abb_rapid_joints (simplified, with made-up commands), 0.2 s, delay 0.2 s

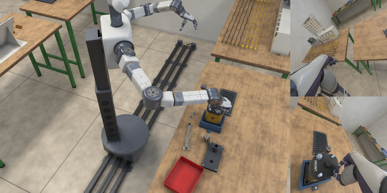R joints 67 75 -70 75 100 -52 -25, 583 -529 181, 0 -1 -100, 95 32 0, 4, tips 16 33 124, 16 60 125, 7 45 63, -10 42 56, -22 41 51. L joints 69 45 -52 108 52 -93 49, 590 205 298, 0 0 -100, -100 0 0, 96, tips 15 12 123, 21 -106 124, 4 -106 125, -13 -107 122, -28 -104 102. Torso joints 816. Base. Camera 9 -1438 1372, 9 68 -73, 99 -17 -3
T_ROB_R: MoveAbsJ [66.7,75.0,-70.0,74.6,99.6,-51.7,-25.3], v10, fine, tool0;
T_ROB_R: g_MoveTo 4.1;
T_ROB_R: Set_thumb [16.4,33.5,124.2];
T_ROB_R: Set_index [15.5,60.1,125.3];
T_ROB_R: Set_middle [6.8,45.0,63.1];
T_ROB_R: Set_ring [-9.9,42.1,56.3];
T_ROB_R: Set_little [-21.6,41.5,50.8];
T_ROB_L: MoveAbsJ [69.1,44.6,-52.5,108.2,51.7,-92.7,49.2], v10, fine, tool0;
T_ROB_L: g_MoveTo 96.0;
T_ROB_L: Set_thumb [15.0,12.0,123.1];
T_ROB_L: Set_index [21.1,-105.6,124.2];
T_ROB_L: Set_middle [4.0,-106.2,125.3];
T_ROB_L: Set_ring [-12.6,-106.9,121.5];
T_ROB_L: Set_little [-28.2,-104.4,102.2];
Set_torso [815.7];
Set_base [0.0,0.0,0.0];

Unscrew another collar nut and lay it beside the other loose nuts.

T_ROB_R: MoveAbsJ [72.1,60.8,-67.2,45.0,115.0,-81.5,-80.2], v600, fine, tool0;
T_ROB_R: g_MoveTo 0.0;
T_ROB_R: Set_thumb [16.7,46.2,120.1];
T_ROB_R: Set_index [17.5,46.1,120.3];
T_ROB_R: Set_middle [6.8,45.1,63.1];
T_ROB_R: Set_ring [-10.0,42.4,56.3];
T_ROB_R: Set_little [-21.0,41.0,51.0];
T_ROB_L: MoveAbsJ [69.2,44.5,-52.5,108.1,51.7,-92.8,49.2], v10, fine, tool0;
Set_base [0.0,-0.1,0.0];
